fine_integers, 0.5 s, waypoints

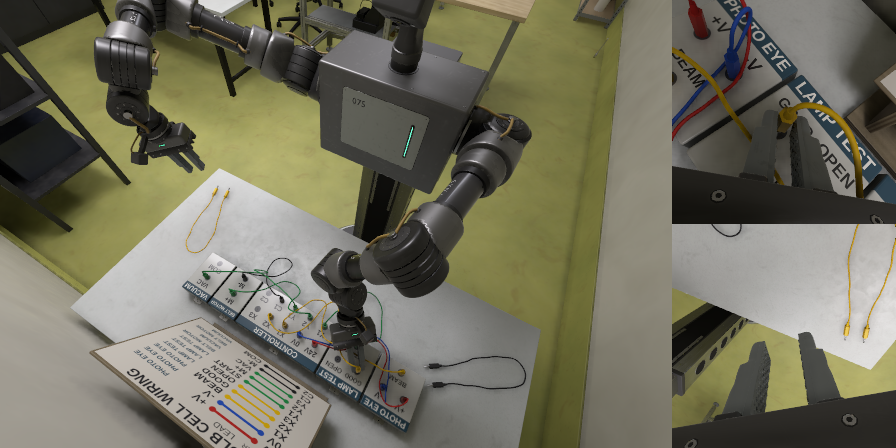R 407 -396 349, -19 21 -96, 50 -82 -27, 26. L 576 204 90, 53 48 -70, 67 -74 0, 13. Base. Camera 708 188 946, -48 -24 -84, -50 87 3
40718,-39586,34904,-27764,-7825,1810,2554,57579,20411,9005,-24936,-9519,-10375,1255,0,0,0

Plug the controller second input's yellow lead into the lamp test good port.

40706,-39575,34912,-27767,-7826,1809,2554,57513,20391,7702,-24947,-9521,-10380,0,6,2,-3
